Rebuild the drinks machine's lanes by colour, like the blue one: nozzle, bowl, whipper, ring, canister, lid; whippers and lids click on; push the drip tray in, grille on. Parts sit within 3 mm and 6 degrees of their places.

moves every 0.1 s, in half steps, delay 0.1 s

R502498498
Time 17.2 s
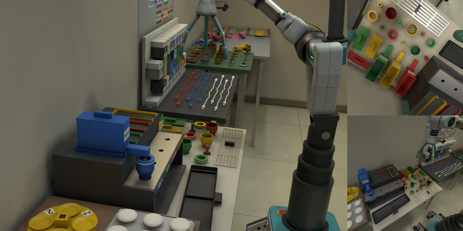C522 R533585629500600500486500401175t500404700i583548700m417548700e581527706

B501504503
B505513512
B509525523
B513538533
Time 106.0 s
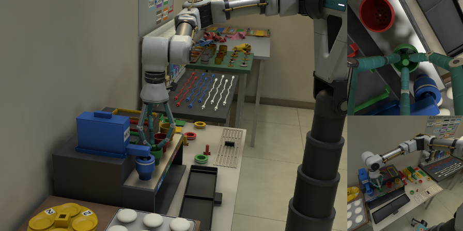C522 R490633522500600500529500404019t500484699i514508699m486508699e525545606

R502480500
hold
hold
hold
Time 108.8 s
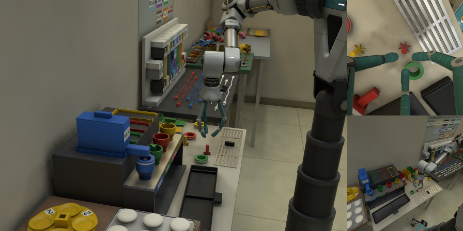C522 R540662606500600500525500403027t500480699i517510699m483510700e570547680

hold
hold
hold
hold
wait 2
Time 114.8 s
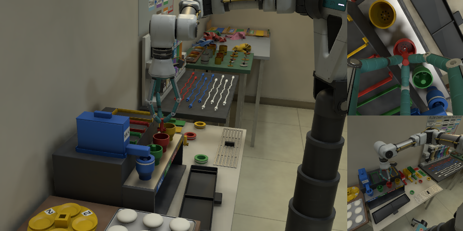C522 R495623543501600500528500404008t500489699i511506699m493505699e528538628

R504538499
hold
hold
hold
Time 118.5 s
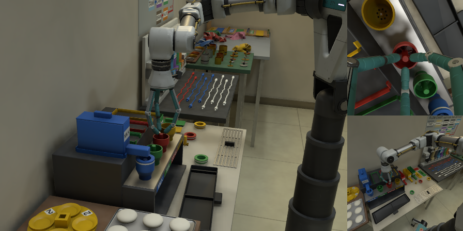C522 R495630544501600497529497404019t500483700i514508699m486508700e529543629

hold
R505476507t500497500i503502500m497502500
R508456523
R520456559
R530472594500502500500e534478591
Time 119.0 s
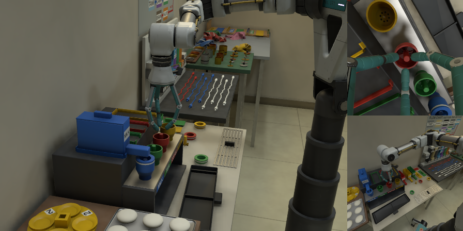C522 R495625547501600497529497404026t500481700i517510699m483510700e530540633

R540500621
R541520631
R542534632502502500500
R542540632
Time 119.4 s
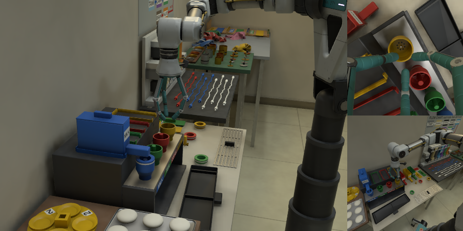C522 R501627565501600497528497404026t500480700i517510699m483510700e536539647

R542542632502502500500
R541542631502502502500
R541542631502502502500e587496591
R541544631e590488587
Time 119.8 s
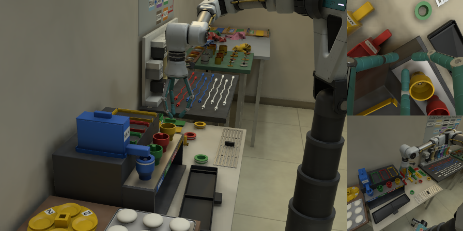C522 R507634588501600498527498404026t500480700i517510699m483510700e549540665

R541546631502504500500
R541550629
R540562623
R536578611502502502500
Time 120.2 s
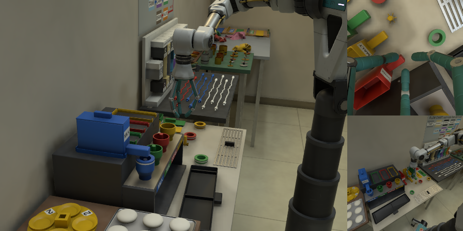C522 R515644612501600499525498403026t500480700i517510699m483510700e567539680

R530596590
R523606569502502502500
R514600542
R508582523
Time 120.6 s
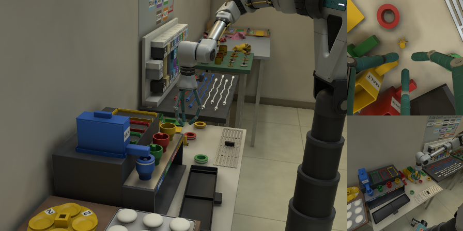C522 R518658624500600499524499403026t500480700i517510699m483510700e573541683

R505550507
hold
R504506499
hold
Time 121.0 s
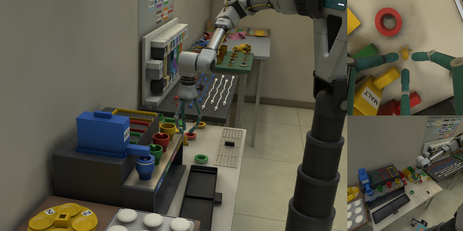C522 R519667626500600500524500403026t500480700i517510699m483510700e572544682

hold
hold
R502512498
R502528498
R502536498
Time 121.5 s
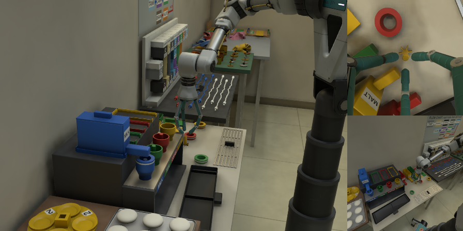C522 R519668626500600500524500403026t500480700i517510699m483510700e572544682

R502534498
R502522500
hold
hold
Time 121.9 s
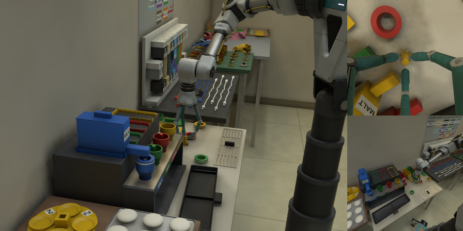C522 R519674626500600500524500403026t500480700i517510699m483510700e570547680

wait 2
Rt500506500i496498500m504497500
hold
Rt500506500i496498500m504497500
Rt500506500i496498500m505497500
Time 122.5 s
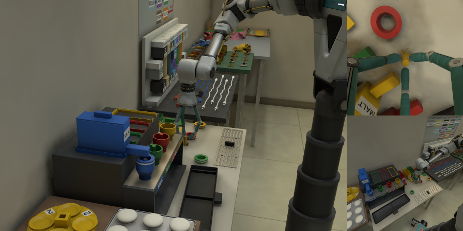C522 R519674626500600500524500403017t500486700i513508699m487508700e570547680

Rt500506500i496498500
Rt500506500i496498500m505497500
Rt500503499i498498499m503498499
Rt500506497i493495497m508495496
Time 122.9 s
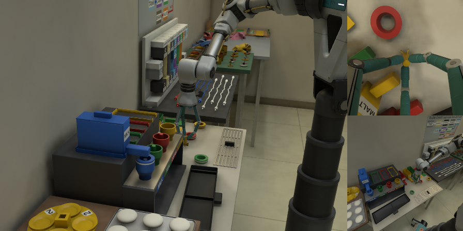C522 R519674626500600500524500403010t500491700i511507700m490506700e570547680

Rt500508496i490494495m511494495
Ri490494496m510494496
hold
hold
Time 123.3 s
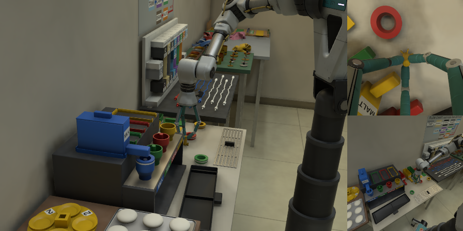C522 R519674626500600500524500403008t500492699i510506699m491506699e570547680

R501472494
R499446484e503478507
R491418463e497472505
R484404438e483474495
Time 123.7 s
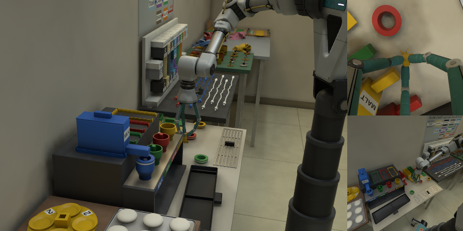C522 R519669625500600500524500403008t500492699i510506699m491506699e571546681

R478396419500498500500
R474394407
R473394403
R473392403
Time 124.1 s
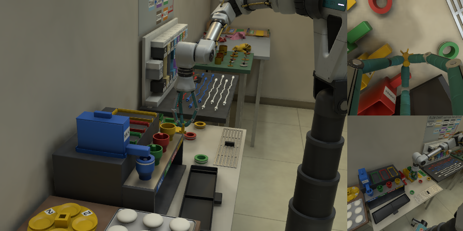C522 R514653612500600500525500403008t500492699i510506699m491506699e567542679

R473392401500498500500
R473394403
R475394403e440472451
R475394403502498500500
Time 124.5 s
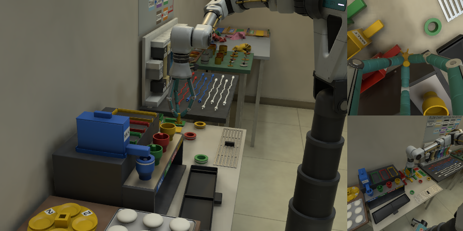C522 R509635596499600500526500403008t500492699i510506699m491506699e558540673

R473392401t500507498i490496497
R473394401500498500500
R473394401500498498500
R476404405
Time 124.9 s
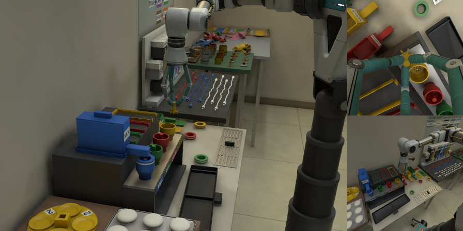C522 R504618580500600500526500404008t500492699i510507699m491506699e547535663

R477452415500498500500
R482512428500498500500e462504442
R491570453
R495602476500498500500
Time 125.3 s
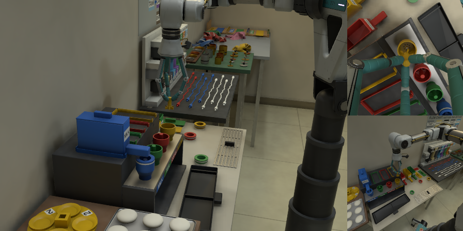C522 R500612567500600500527500404008t500492699i510507699m491506699e538532651

R501604494i490494496
R504584499498498502500
R504552499
hold
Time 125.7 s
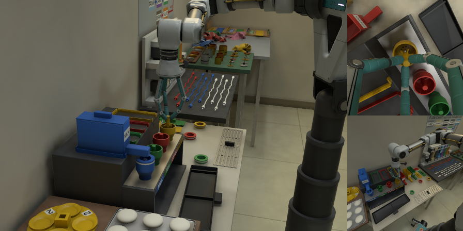C522 R500628565500600500528500404008t500492699i510507699m491506699e536539648

hold
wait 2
R502498500
R502500502
R503502504502498500500
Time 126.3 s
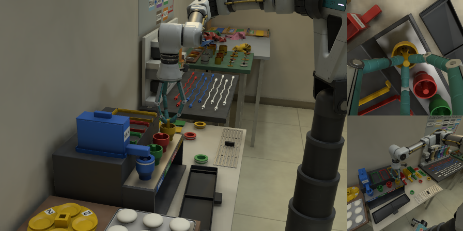C522 R500630565500600500529500404008t500492699i510507699m491506699e537541648

R503506504
R502508502
R502510500
R502510498
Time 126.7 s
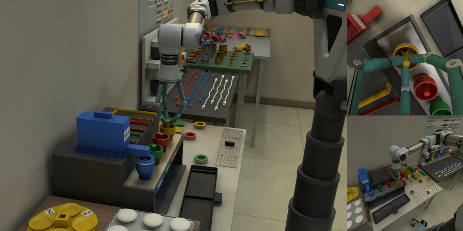C522 R500631566500600500529500404008t500492699i510507699m491506699e537541648

R502510498
R504510497
R504510499
R504510499
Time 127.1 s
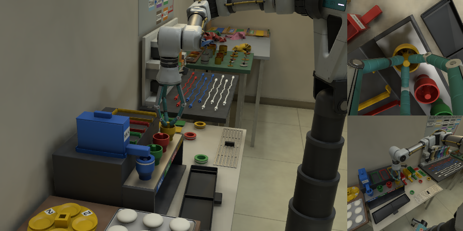C522 R500633566500600500529500404008t500492699i510507699m491506699e537542647

hold
R502502498
hold
R502498498
hold
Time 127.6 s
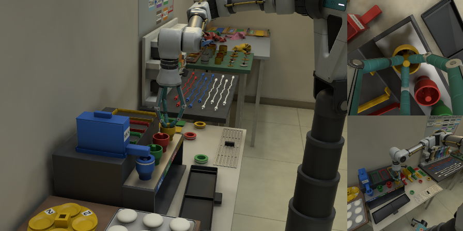C522 R500635566500600500529500404008t500492699i510506699m491506699e537543647

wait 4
Rt500504498i493496497m507496497
Rt500501499i498499499m502499499
Rt500499500i501500500m499500500
Rt500499500i501501500m499501500
Rt500498500i501501500m498501500
Rt500498500i502501500m498501500
Rt500496500i503502500m497502500
Rt500495500
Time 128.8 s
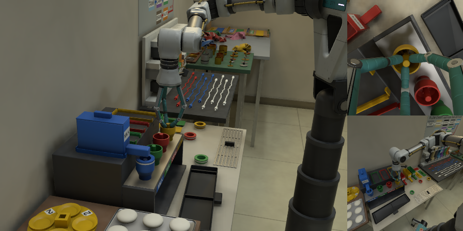C522 R500635566500600500529500404013t500489699i512508699m488507699e537543647

Ri501500500
hold
R502496500
R502494500
R502492500
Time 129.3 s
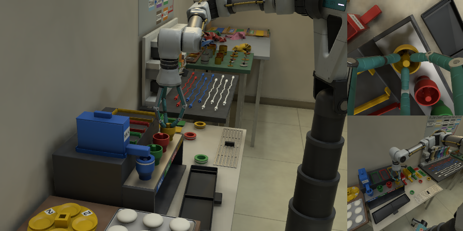C522 R500635566500600500529500404020t500484699i514508699m486508699e537543647

R504486497
R504480497
R504474497
R502474500
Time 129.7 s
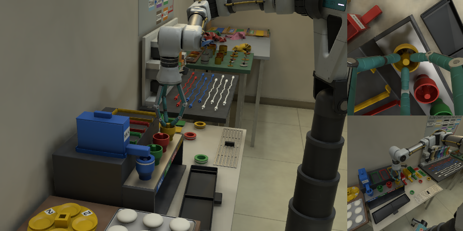C522 R500633566500600500529500404020t500484699i514508699m486508699e537542648

R502480500
hold
hold
hold
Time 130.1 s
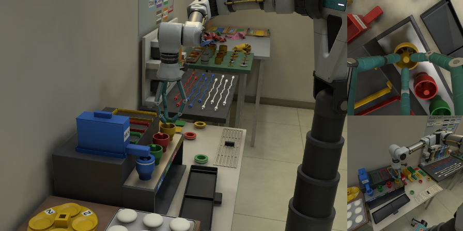C522 R500630566500600500529500404020t500484699i514508699m486508699e537541648

R502494498
R502478491
R501458482
R497444464
R495444452
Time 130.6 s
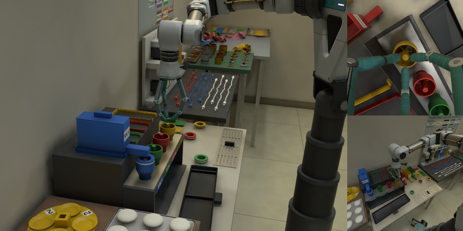C522 R500627565500600500529500404020t500484699i514508699m486508699e537540648

R498460458
R499476474
hold
hold
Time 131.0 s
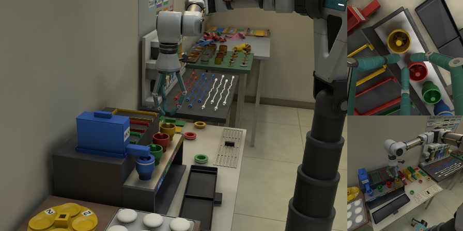C522 R499620559500600500529500404020t500484699i514508699m486508699e534537643

hold
Rt500501500
Rt500515502i496499503m502498503
Rt500541500i498502510m506495507
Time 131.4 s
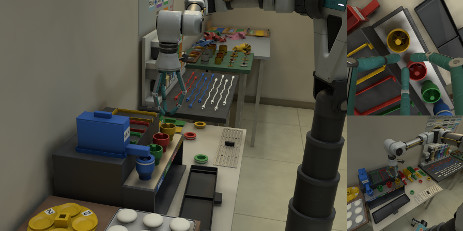C522 R499620559500600500529500404017t500488700i514508700m486508700e534537643

Rt500569488i487498510m511492511
Rt500572476i485498509m512492509
Rt500551475i486497503m510494504
Ri492498500
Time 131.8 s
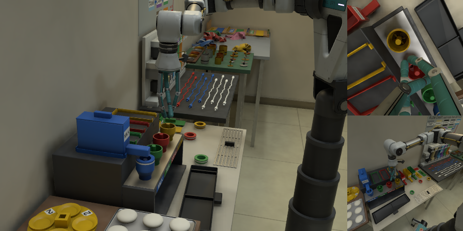C522 R499620559500600500529500404039t500564685i503509713m495501712e534537643

Rt500502498i498499500m501500500
Rt500487510i493493495m500502496
Rt500464520i501495481m501502481
Rt500444522i509498454m495506455
